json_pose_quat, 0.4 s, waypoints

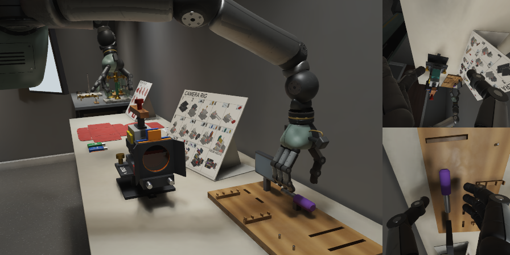R 629 -461 83, -1 -1 -100, -98 17 0, 64, tips 0 -42 145, 23 40 146, 0 40 146, -23 40 146. L 460 357 275, -1 -48 -88, 100 1 -1, 80, tips 0 49 145, 23 -102 129, 0 -48 146, -23 -99 133. Base. Camera -4 -1038 406, 48 85 -21, 86 -50 -5
{"right": {"position": [0.629, -0.461, 0.083], "rotation": [0.004, 0.642, -0.766, 0.001], "gripper": 0.064, "thumb": [0.000, -0.042, 0.145], "index": [0.023, 0.040, 0.146], "middle": [0.000, 0.040, 0.146], "ring": [-0.023, 0.040, 0.146]}, "left": {"position": [0.460, 0.357, 0.275], "rotation": [0.171, 0.682, 0.689, -0.176], "gripper": 0.080, "thumb": [0.000, 0.049, 0.145], "index": [0.023, -0.102, 0.129], "middle": [0.000, -0.048, 0.146], "ring": [-0.023, -0.099, 0.133]}, "base": [0.000, 0.000, 0.000]}

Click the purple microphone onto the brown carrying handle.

{"right": {"position": [0.629, -0.459, 0.083], "middle": [0.000, 0.040, 0.147], "ring": [-0.023, 0.039, 0.146]}, "left": {"position": [0.460, 0.359, 0.276], "thumb": [0.000, 0.050, 0.145], "index": [0.023, -0.103, 0.129], "ring": [-0.023, -0.102, 0.129]}}
